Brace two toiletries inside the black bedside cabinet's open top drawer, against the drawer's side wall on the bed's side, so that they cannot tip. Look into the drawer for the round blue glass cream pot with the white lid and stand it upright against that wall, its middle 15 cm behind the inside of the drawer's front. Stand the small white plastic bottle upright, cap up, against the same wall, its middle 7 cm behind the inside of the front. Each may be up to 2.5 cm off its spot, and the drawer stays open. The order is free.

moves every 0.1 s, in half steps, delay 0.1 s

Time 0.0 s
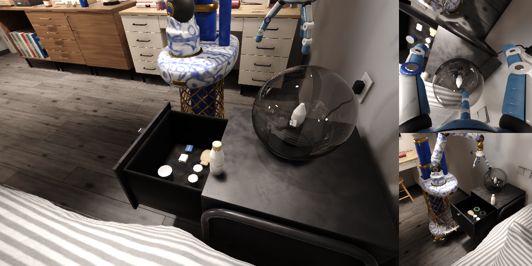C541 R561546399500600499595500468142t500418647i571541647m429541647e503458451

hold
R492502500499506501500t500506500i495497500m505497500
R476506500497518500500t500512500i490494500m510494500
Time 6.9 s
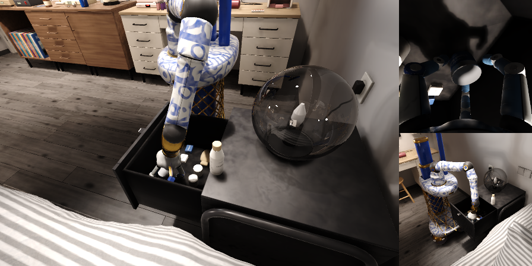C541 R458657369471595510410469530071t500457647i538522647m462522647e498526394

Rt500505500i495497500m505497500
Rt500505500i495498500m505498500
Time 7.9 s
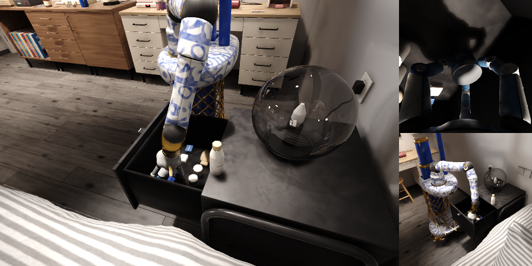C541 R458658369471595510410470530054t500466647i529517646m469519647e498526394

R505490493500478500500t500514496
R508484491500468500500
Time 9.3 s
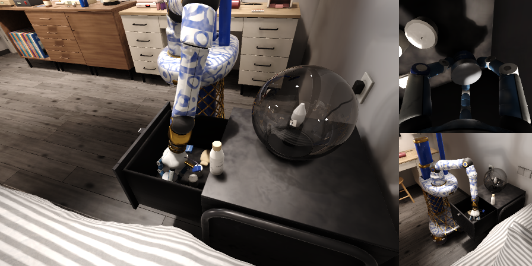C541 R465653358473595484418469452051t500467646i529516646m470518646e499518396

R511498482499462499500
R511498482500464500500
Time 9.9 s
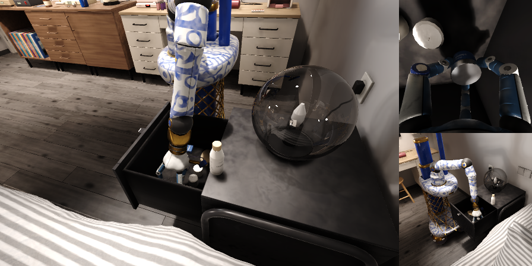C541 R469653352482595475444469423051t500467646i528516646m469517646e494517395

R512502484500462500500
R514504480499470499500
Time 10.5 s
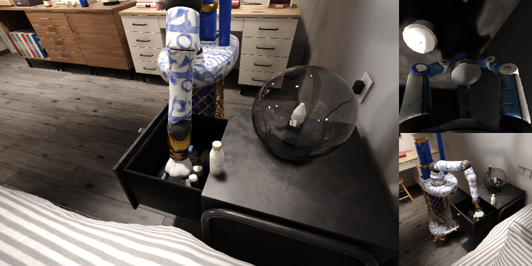C541 R474655345490595471470469410051t500467646i528516646m469517646e489520393

hold
hold
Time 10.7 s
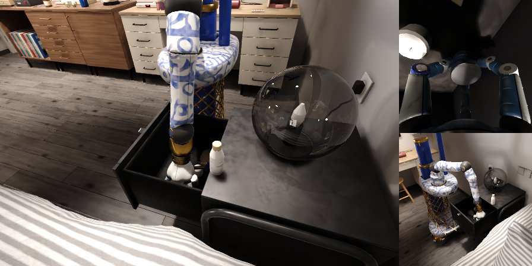C541 R476656343490595471470469410051t500467646i528516646m469517646e489522393

R500498500
hold
R500500500501500499500
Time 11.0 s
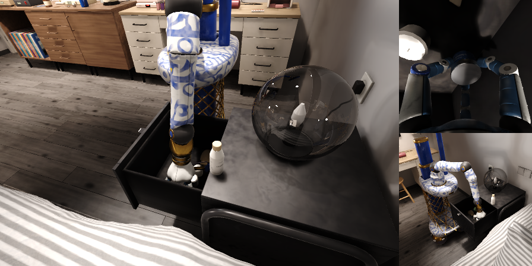C541 R476656343490595470470469410051t500467646i528516646m469517646e489522393

R500500500506500497500
R500498500510500496500i485492495m517491495
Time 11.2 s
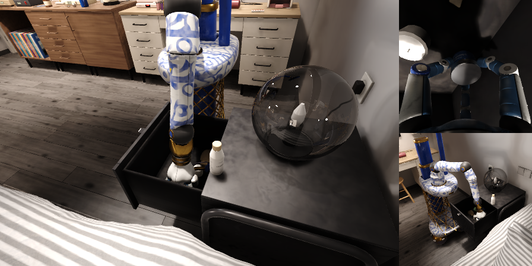C541 R476657343491595472470470409051t500467646i528516646m469517646e488522393

R500496497512500495500
R500496497509500498500
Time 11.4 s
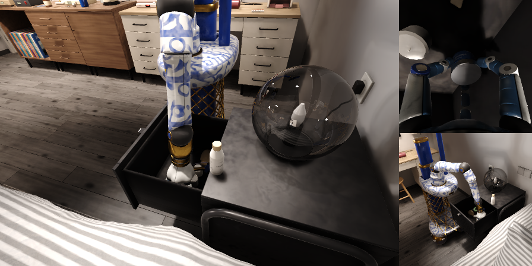C541 R476657343492597476470474408051t500467646i528516646m469518646e484522392

Re476500500
hold
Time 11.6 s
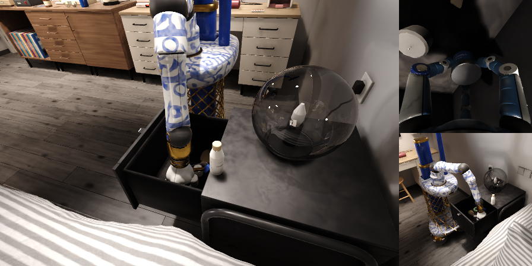C541 R476656342492597478469477408051t500467646i528516646m469518646e480522392

hold
hold
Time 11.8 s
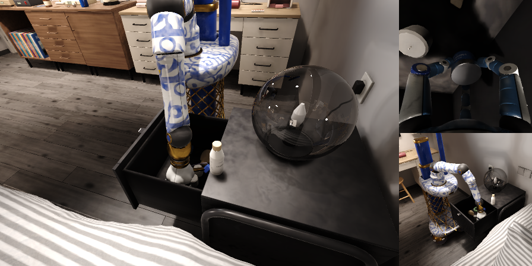C541 R475656343492597478469477408051t500467646i528516646m469518646e478522392

R500500497
R496500493
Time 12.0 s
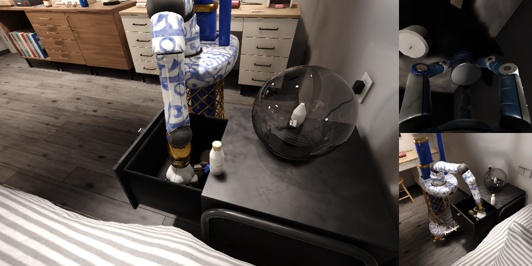C541 R476656342492597478469477408051t500467646i528516646m469518646e478522392

R496498490
R496498490
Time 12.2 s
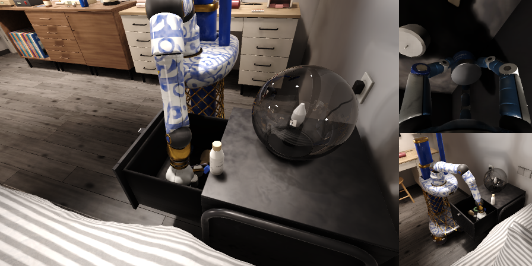C541 R475657341492597478469477408051t500467646i528516646m469518646e478523392

R496498490
R500498500
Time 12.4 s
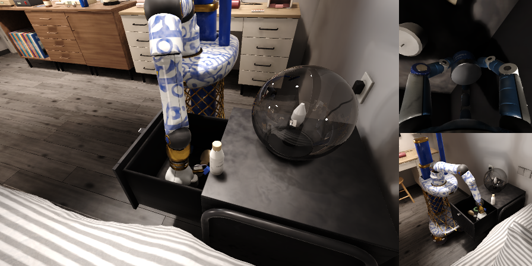C541 R475657341493597478469477408051t500467646i529516646m470518646e477523392

hold
hold
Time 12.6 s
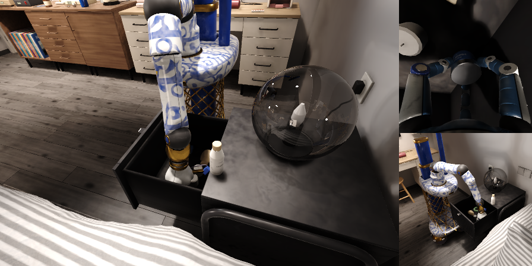C541 R475656341493597478469477408051t500467646i529516646m470518647e476523392

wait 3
R500500500
R500504500
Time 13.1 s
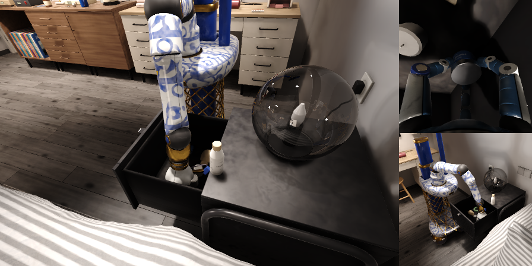C541 R475656341493597478469477408051t500467646i529516646m470518647e477523392

R499508499
Ri484493495m516489494
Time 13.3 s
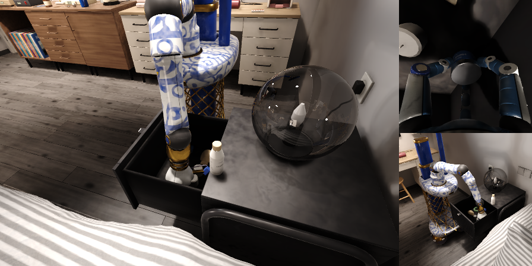C541 R475657341493597478469477408051t500467646i529516646m470518647e477524392

hold
hold
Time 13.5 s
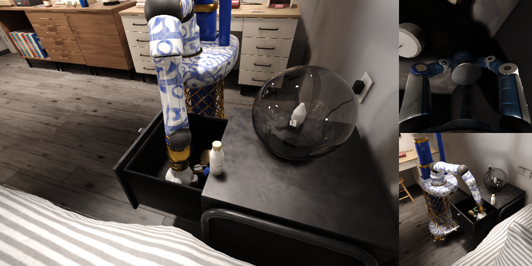C541 R475657341493597478469477408051t500467646i529516646m470518647e477524392

Rt500507498i492496498m508495498
R500502500t500499500i500499500m501500500
Ri501500500m499500500
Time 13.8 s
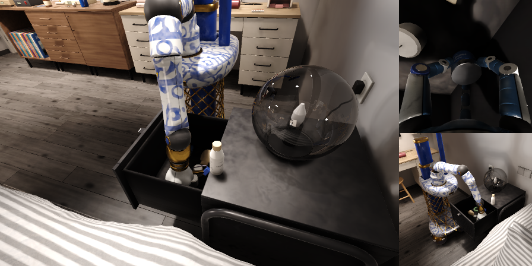C541 R475657341493597478469477408052t500467646i529516646m470518647e476524392

Rt500498500i501501500m499501500
Rt500498500i501501500m498501500
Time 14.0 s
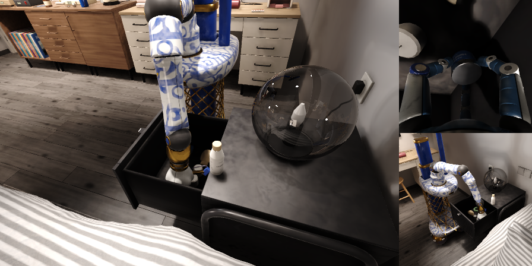C541 R475657341493597478469477408055t500465646i531517647m469519647e477524392

Rt500497500i502501500m498502500
R499500501t500494500i506503500m494503500
Ri506504500m494504500
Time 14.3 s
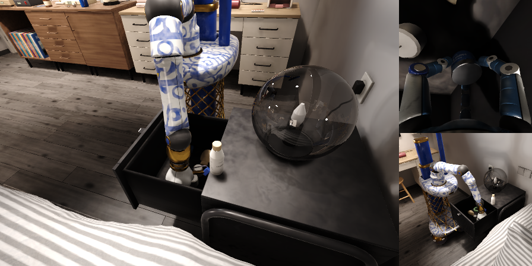C541 R475658341492597478469477408057t500464646i531518647m468519647e477524392

Ri504503500m494504500
Rm496503499
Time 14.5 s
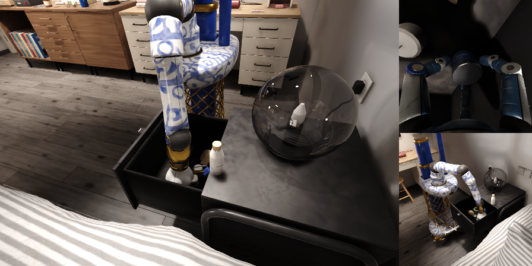C541 R475658341492597478469477408064t500460646i535519647m465520647e477524392

Ri501502500
hold
R500500500i501503500m498503500
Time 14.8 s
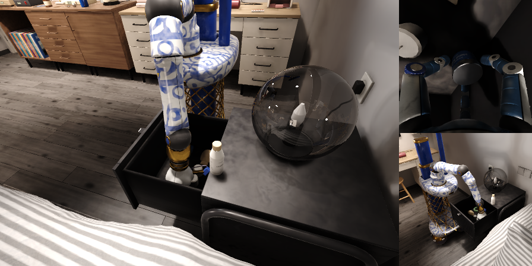C541 R475658341492597478469477408067t500459646i536520647m462521646e477524392

hold
R500492503
R498478504
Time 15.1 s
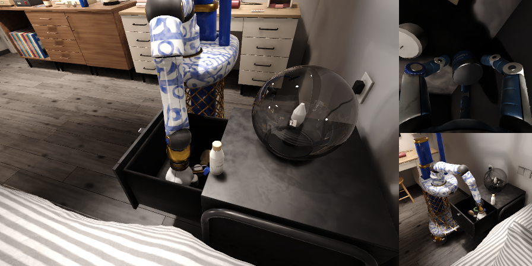C541 R475658341492597478469477408068t500459646i536520647m462521646e477524392

R497460505501498499500m500501501
R495444510i500499500m502499501
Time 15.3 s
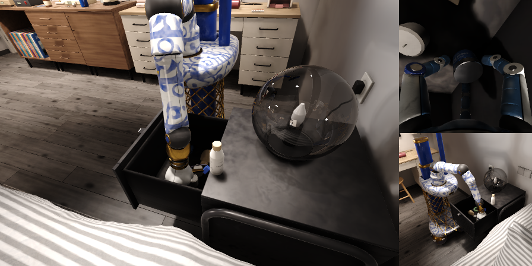C541 R475656341492597478469477408070t500459646i536522647m461523646e477522392

R498428513497492500500m503498500
R505414517493484501500
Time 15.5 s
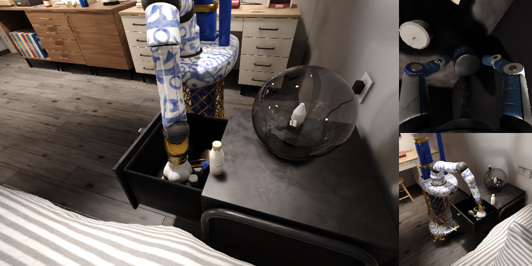C541 R474650342493597478470477407070t500459646i536522647m461523647e476516393

R509406519492478500500
R510402520492476500500m501499500
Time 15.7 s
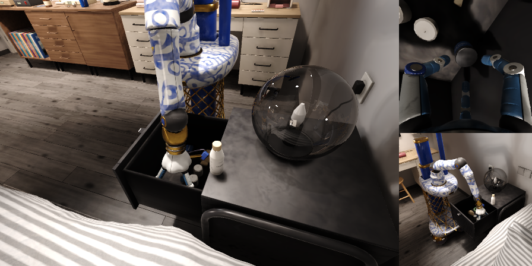C541 R475641344494597475475474407068t500459646i537521647m463522646e477507396

R510402520493476501500
R513400521493476501500
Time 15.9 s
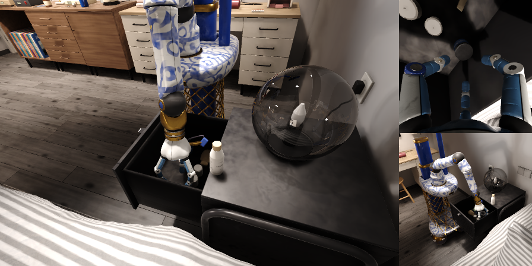C541 R476630346497596471484471406068t500459646i537521647m463521646e477497401

R512400519490476501500
R515402516490476501500
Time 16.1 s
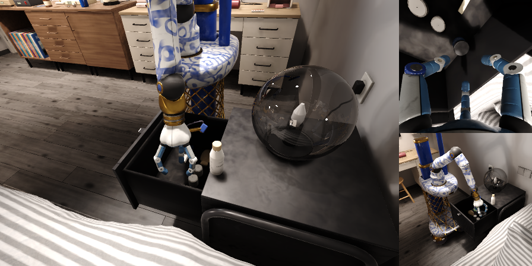C541 R477619348499595468492468406068t500459646i537521647m464521646e476487406

R522402510492474500500
R530402503492474500500
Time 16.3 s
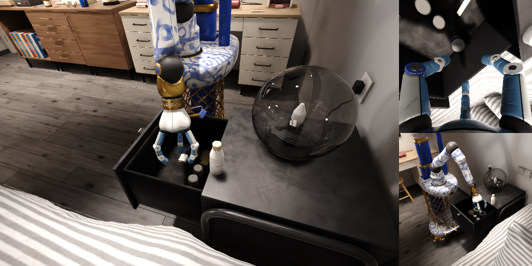C541 R479608350501593464501464407067t500459646i537521647m464521646e474479413

R537408494493478501500
R549416483494482500500
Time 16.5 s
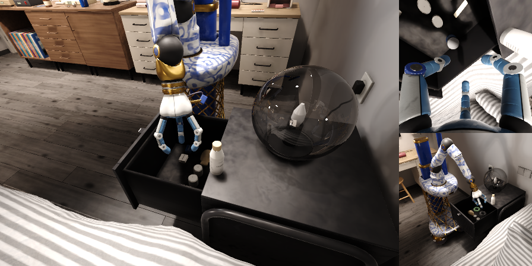C541 R482597351505592461510461409067t500459646i537521647m464521646e470472420

R560424471496488498500e476486524
R567436461499494499500
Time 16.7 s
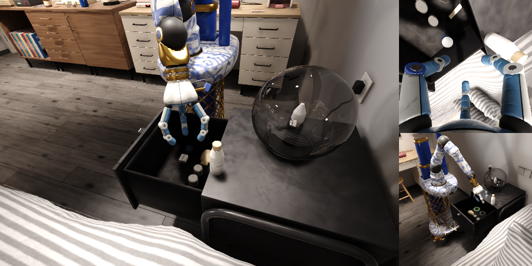C541 R487588349507591459516459410067t500459646i537521647m464521646e467469425

R568452456
R560470457
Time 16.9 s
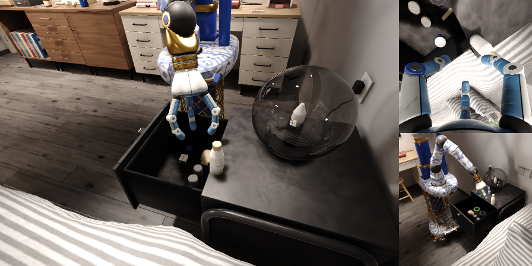C541 R494581345509591459518458411067t500459646i536521647m464521646e466468426

R550480463
R535488474
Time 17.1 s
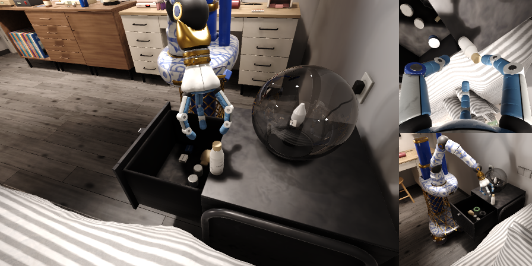C541 R501577340509591459518458411067t500459646i536521647m464521646e468470424

R519494485
hold
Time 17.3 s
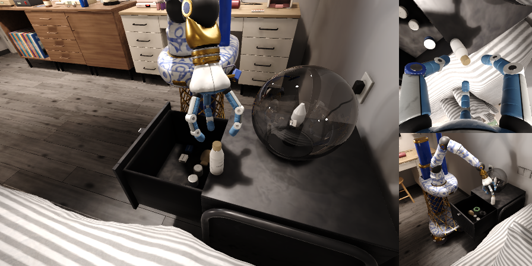C541 R505576337509591459518458411067t500459646i536521647m464521646e470471422

hold
hold
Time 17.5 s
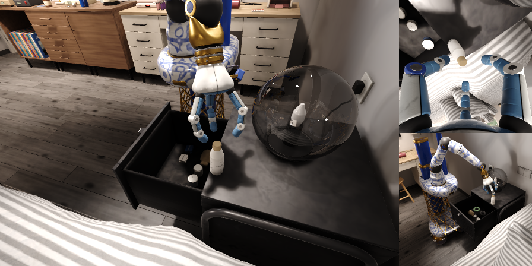C541 R506576336509591459518458411067t500459646i536521647m464521646e470471421

hold
R499514496499498501500t500502500i498499500m502499500
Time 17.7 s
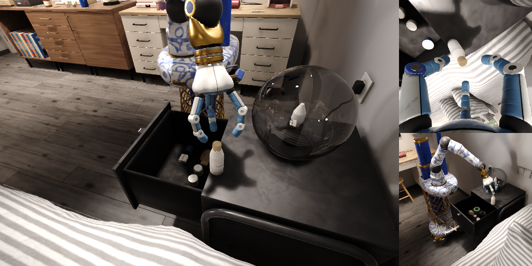C541 R506576337509591459518458411067t500459646i536521647m464521646e470471421

R499530493t500505500i496497500m504498500
R499548493i496497500
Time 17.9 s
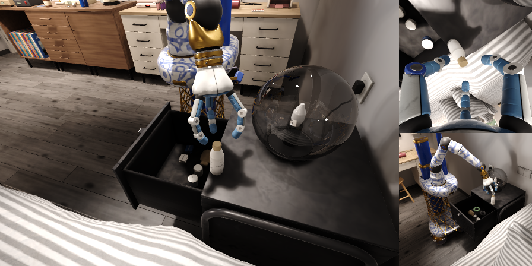C541 R506578336509591459519458411066t500460646i536521647m465521646e471472421

R499556493t500501500i498499500m501499500
R497556494t500504499i493497499m506496499
